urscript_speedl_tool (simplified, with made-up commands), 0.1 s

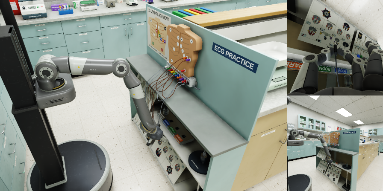R 95 1137 1111, 32 86 40, -79 1 61, 5, tips 0 -14 175, 30 100 174, 0 14 178, -30 102 173. Base. Camera 1580, -1 56 83, 100 2 0

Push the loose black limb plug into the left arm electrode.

speedl(in_tool([0.033, 0.068, -0.184, 0.05, -0.14, 0.39]), a=5)
rq_move(255)
set_thumb([0.000, 0.000, 0.000])
set_index([0.000, 0.000, 0.000])
set_middle([0.000, 0.000, 0.000])
set_ring([0.000, -0.015, 0.008])
set_base([0.000, 0.000, 0.00])
